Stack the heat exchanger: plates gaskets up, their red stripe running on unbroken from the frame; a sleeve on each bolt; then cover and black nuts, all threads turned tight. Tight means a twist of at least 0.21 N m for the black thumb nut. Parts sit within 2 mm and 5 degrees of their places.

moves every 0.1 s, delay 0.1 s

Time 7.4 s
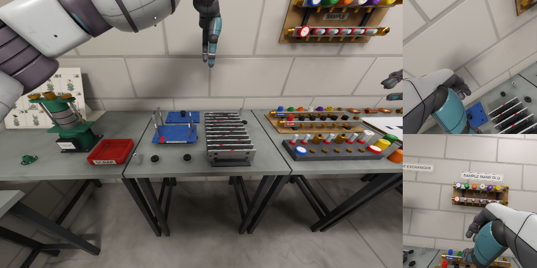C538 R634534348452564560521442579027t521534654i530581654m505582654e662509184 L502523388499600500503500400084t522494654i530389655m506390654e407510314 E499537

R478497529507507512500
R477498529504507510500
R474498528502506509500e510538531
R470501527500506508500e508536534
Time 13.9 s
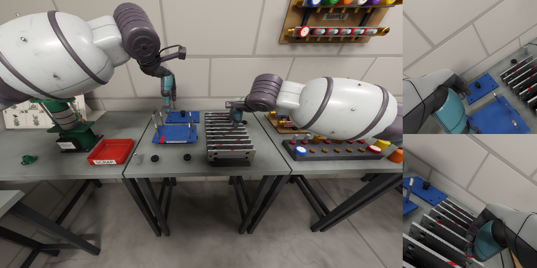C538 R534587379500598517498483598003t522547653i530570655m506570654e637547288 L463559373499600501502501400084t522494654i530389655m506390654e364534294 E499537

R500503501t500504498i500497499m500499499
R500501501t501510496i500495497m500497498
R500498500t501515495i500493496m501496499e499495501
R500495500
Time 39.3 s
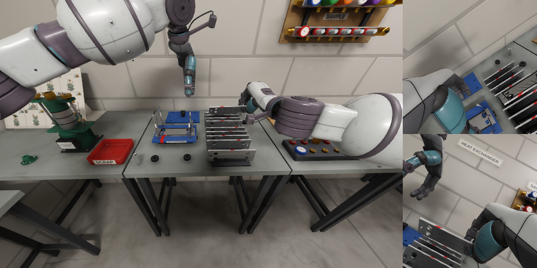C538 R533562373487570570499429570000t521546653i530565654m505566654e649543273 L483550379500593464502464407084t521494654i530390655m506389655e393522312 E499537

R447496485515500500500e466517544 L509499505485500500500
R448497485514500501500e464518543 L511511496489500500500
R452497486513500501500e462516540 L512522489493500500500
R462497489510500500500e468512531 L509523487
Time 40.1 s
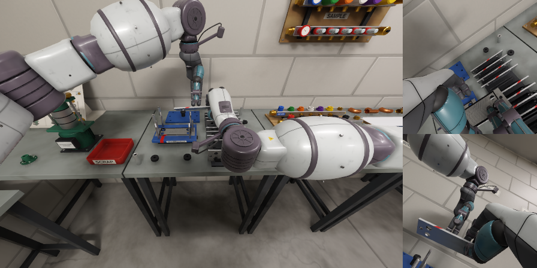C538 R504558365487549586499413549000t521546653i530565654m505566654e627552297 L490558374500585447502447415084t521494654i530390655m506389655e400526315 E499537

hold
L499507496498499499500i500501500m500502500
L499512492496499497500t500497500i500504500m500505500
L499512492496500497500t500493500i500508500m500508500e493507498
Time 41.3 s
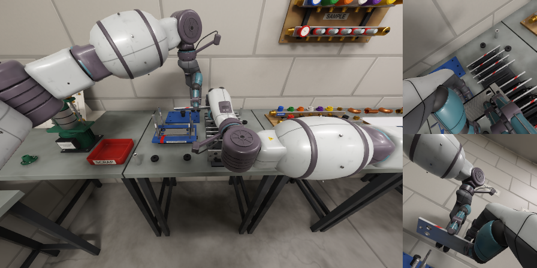C538 R504559365487549586499413549000t521546653i530565654m505566655e628552297 L489563371503582443501443418054t521480654i530406655m506405654e397530314 E499537

hold
Lt502474495i500520496m500511498
Lt502475495i500519497
Rt501511497i499493498m501496498 Lt502476496i500518497m500510498
Rt500504499i500498499m500499499 Lt501477496i500516497m500509498
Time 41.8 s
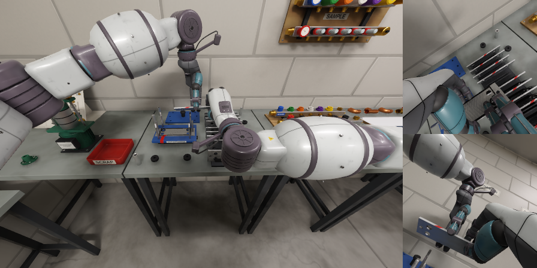C538 R504559365487549586499413549000t521546653i530565654m505566655e627552297 L489563371503582443501443418052t522480653i530407655m506407654e397530314 E499537

R500500500t500499500i500501500m500501500 Lt501479496i500515497m500508498
Lt501481497i500514498m500507499
R500499499t500499500i500501500m500501500 Lt501482497i500513498
R501495493t500499500 Lt501483498i500512498
R505491488t500497500i500503500m500503500 Lt501484498m500506499
R516489486t500493500i500508500m500508500 Lt501485498i499511498
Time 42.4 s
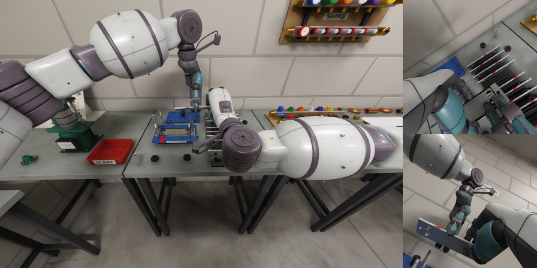C538 R505558364487549586499413549004t521543653i530567655m505568655e628552296 L489563371503582443501443418053t522480653i530407655m506407655e397530314 E499537

R527490489t500491500i500512500m500511500e526490476
R534496502495500499500t500492500i500511500m500510500e531486470 L498500500502500500500t501486498i500510498
R534503516489501498500t500496500e525485473 L494500500504500500500
R524508525485501498500t501500500e516485483 L488500500507500501500
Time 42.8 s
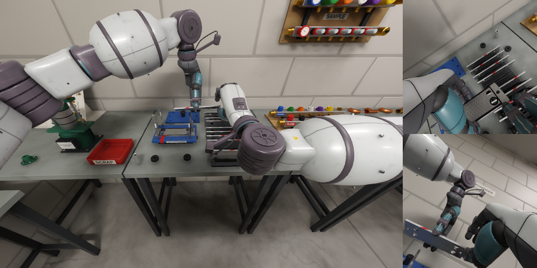C538 R517555362488553584498415553026t521534653i530580655m505580655e640547285 L489563371503583445501444417053t522481653i530408655m505408655e395530314 E499537

R514509530483501498500e505484495 L483500500511500501500
R510510531482501498500t500501500e498484502 L480501500513500501500t501484498
R510511531482502497500e496485505 L479501499514500501500
R510510531482502497500e495485507 L479500499514501501500
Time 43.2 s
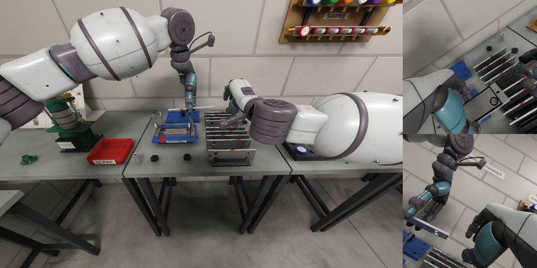C538 R523559372490570570497429570026t522535653i530581655m505581655e641541283 L483563371502590457501457410053t522481653i530408654m505408655e388529310 E499537

R510510531482501498500e493486508 L479500499514501501500
R510511531482501498500e491488510 L479502500514500501500
R510510532483501498500e488487512 L479501500515500501500
R510512531482502498500 L478505499515501502500
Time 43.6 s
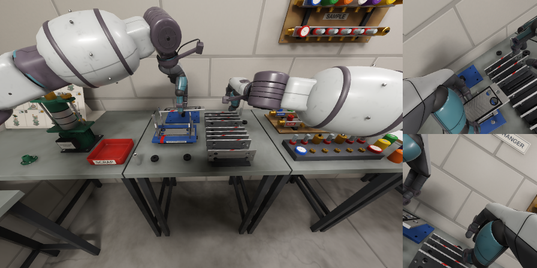C538 R528565387495589546497454589026t521535653i530581655m505581655e636534289 L472564372500598480501480402053t522481653i530408654m505408655e372530301 E499537

R511512531483502497500 L479508499514501501500
R509517528484501497500 L484519499510500501500
R508522525487501498500 L490525500507500501500
R506523516492501499500e489502510 L496524501
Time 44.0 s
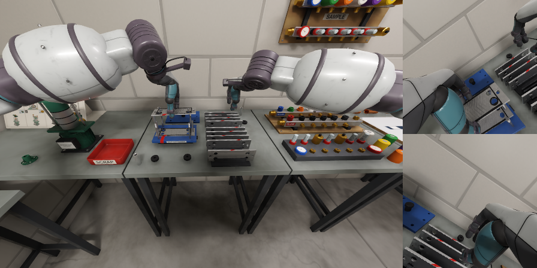C538 R533573399499597522497478597026t521535653i530581655m505581655e629533296 L464570373498600498501498400053t522481653i530408654m505408655e364536294 E499537

R503520507e496503504 L499517500
R501510501500500500500 L500508499e497502498
R500503499 L500502499
hold
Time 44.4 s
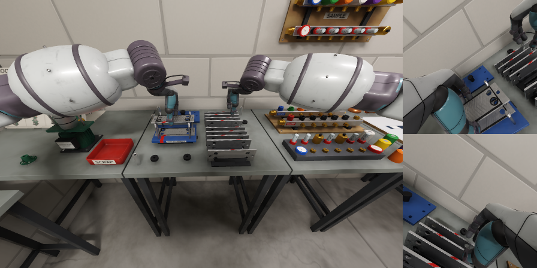C538 R534580401500599517498483599026t521535653i530581655m505581655e628533296 L463577373497600500500500400053t522481653i530408654m505408655e363538293 E499537

hold
hold
hold
R501505499t500503500i500496500m500496500 L500503501500500501500
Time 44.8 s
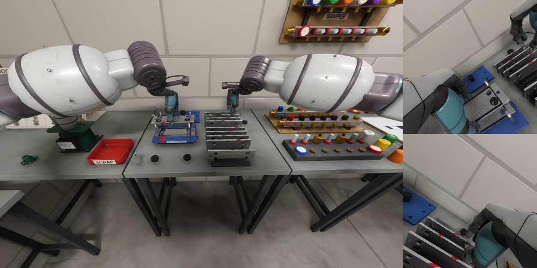C538 R534580401500598517498483598026t521535653i530581655m505581655e628533296 L463576373497600500500500400053t522481653i530408654m505408655e363538293 E499537

R501511498499501500500t500504500i500495500m500494500 L501507501501500502500
R501514499t500504500i500495500m500494500 L501510501
R500512500t500504500i500494500m500494500 L500510500
R500510500t500504500i500495500m500494500 L499509500
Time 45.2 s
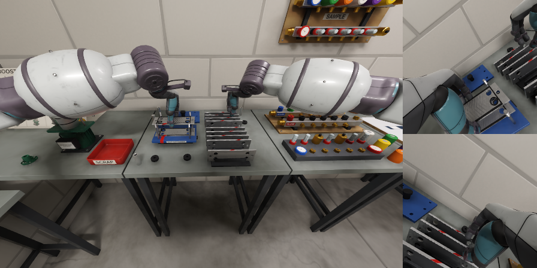C538 R534583401500599517499483599018t521538653i530577655m505576655e628535297 L464579373496600501500501400053t522481653i530408654m505408655e363539294 E499537

R500508500i500494500m500494500 L500509500
R500507500t500503501i500494500m500494500 L500510500
R500507500t500503501i500494500m500494500 L500511500
R500505499t500503500i500495499 L500511500
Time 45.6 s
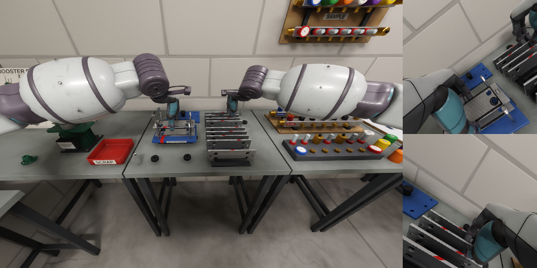C538 R534587401500599517498483599005t522544653i530570655m505569655e628537297 L464583373496600501500501400053t522481653i530408654m505408655e363541294 E499537

R500504499t500503499i500498499m501499499 L500511500
Rt501508497i499495498m501497498 L500512500e500502500
R500503500t501513495i499492497m501496497 L500512500
R500501500m500495498 L500510500
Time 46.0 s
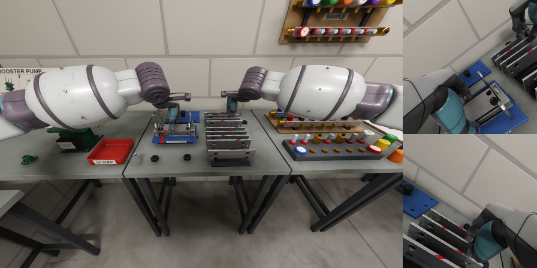C538 R534587401500598517498483598000t522546653i530566655m506567655e628537297 L463589373495600501500501400053t522481653i530408654m505408655e363543294 E499537

R500498500t501513496i500491497m500494498 L500507501
R500495500 L500504500
R500493500e501495499
R500495500e501495499
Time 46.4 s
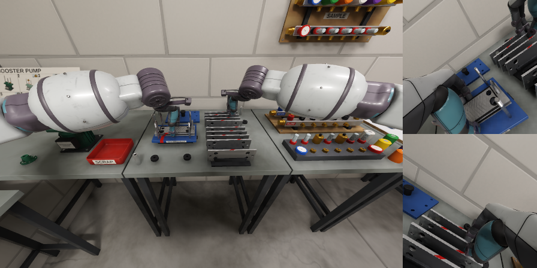C538 R534586401500599517498483599000t522546653i530566655m506566655e628537296 L463591373496600501500501400053t521481653i530408654m505408655e363544293 E499537

R500497500e501497499 L500500500
hold
hold
R500500500 Lt500485498i499510499m501506498
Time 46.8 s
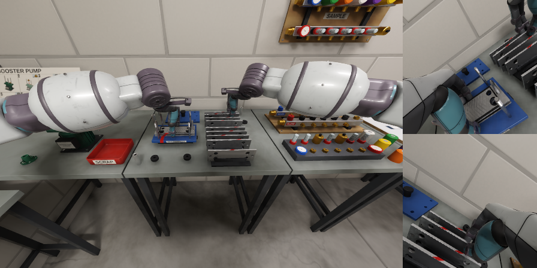C538 R534585401500599517498483599000t522546653i530565655m506566655e628536296 L463591373496600501500501400053t522481653i530408654m505408655e362544293 E499537

R500498500 Lt500489499i499507499m501504499
R500490500 Lt500497500i500502500m500501500
R500479500 L500499500t500501500i501500500m499500500
R499465500e498484500 Li501499500m499499500
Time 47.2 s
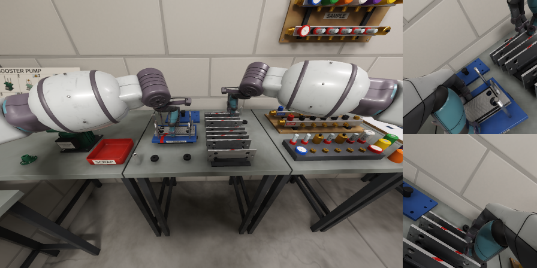C538 R534582401500599517498483599000t522546653i530565655m506566655e628534296 L463591373496600501500501400054t521482653i529407655m506407655e363544293 E499537

R497457497502500500500e500481498 L500497499m500499500
R491460491508500500500e503487496 L500490499t500501500i500499500m500498500
R486473485514500500500e505496495 L500481499t500503500i500497500m500496500
R483484482517500501500e507503494 L500466501t500506500i500492500m500491500
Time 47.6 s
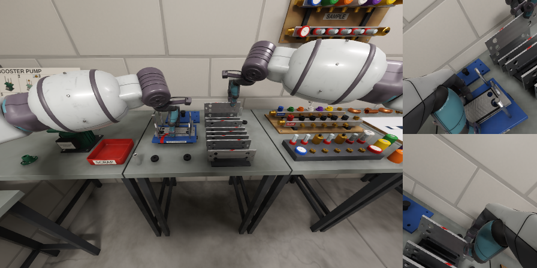C538 R532568400500598522498478598000t522546653i530565655m506566655e628529296 L464590373496600501500501400057t521483653i530406655m505406655e363544293 E499537

R482494480518500501500e505508496 L502456501499500500500t500508500i500489500m500490500
R481499480518500500500 L506451504496500500500t500509500i500489500m500489500
R480499480518500500500 L511453510492499500500t500507500i500491500m500492500e522472516
R480499481518500500500 L518462517486499500500t500503500
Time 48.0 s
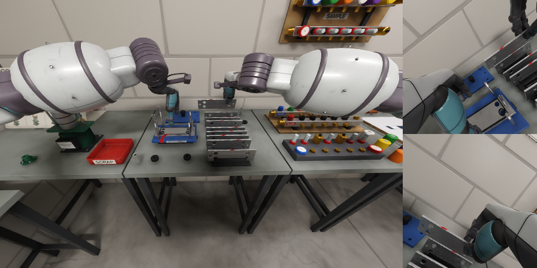C537 R523562392500587550499450587000t522546653i530565655m506566655e630533294 L465570374496600497501497400079t521493653i530393655m505393655e368532298 E499537

R480499482519500501500 L523471521483499499500
R480501482519500501500 L525477522482500499500
R480500482519500500500e492516509 L525478522482500499500
R480499481519500500500e490515510 L525478521482499499500
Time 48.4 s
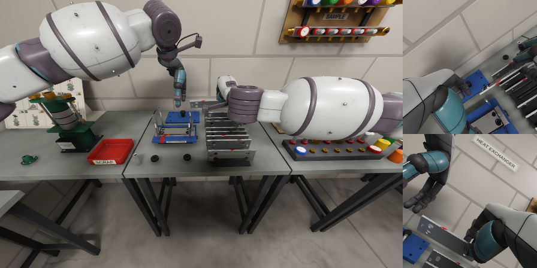C538 R516561385499572570499430572000t522546653i530565655m506566655e628539296 L473558381497597475502475403084t521495653i530390655m505390655e382527306 E499537

R480499481518500500500e488518511 L525483518483499499500
R482500483517500500500e484516512 L526498508487499499500
R483501485516500500500 L524514498490499500500
R486500489513500500500 L515519492495500500500
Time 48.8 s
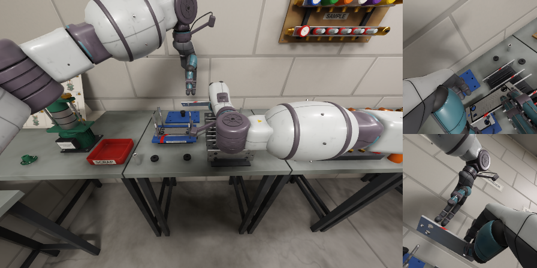C538 R506559377499548588499412548000t522545653i530565655m506566655e621547302 L486552386500586449502449414084t521494653i530390655m505390655e405523317 E499537

R490500492509500500500t502514495i499493497 L507516491
L502508493
hold
hold
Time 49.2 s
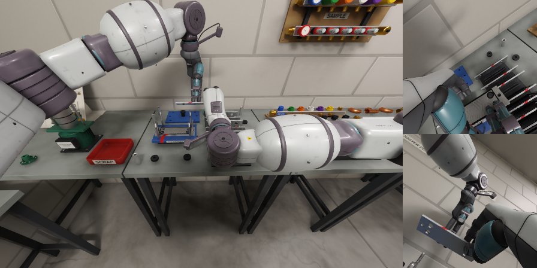C538 R503558374499538592499408538000t522546653i530565654m506566655e619550303 L489558383500585447502447415084t521494653i530390655m505390655e405525317 E499537

hold
hold
L500501500
L500506498t500496500i500503500m500504500
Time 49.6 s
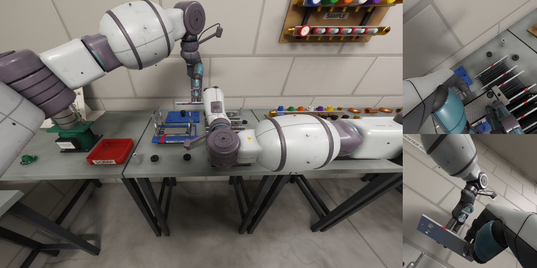C538 R503558374499538592499408538000t522546653i530566654m506566655e619550303 L489558383500585447502447415084t521494653i530390655m505390655e405525317 E499537

L500511496501500499500t500493500i500507500m500507500
L499511496t500490500i500509500m500510500
L499507497t500489500i500510500m500511500e493501497
L500504498t500490500i500510500m500511500
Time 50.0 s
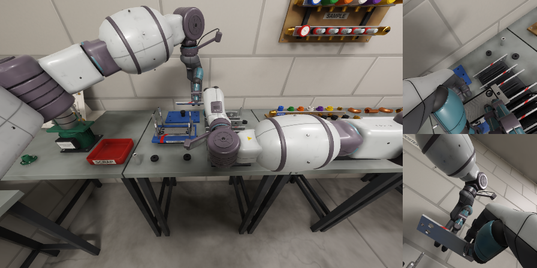C538 R503558374499538592499408538000t522546653i530566654m506566655e619550303 L489561382501585448501448415071t521488653i530396655m505397655e403528316 E499537

Lt500491500i500505500m500506500
Lt500498500i500505500m500501500
Lt500498500m501503499
Lt501487498i499510498m501507498
L500499500t502476495i499516497m501510497
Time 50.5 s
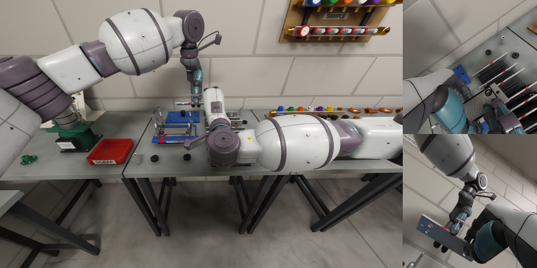C538 R503559374499538592499408538000t522546653i530565654m506566655e619550303 L489563381501585448501448415055t521481654i530405655m506405655e402528316 E499537

Lt502474494i500517496m500510497
Lt502473495i500518497m500512498
Lt502476495i500517497m500511498
Lt501477496i500516497
Rt501511497i500495498m500496498 Lt501480497i500513498m500509498
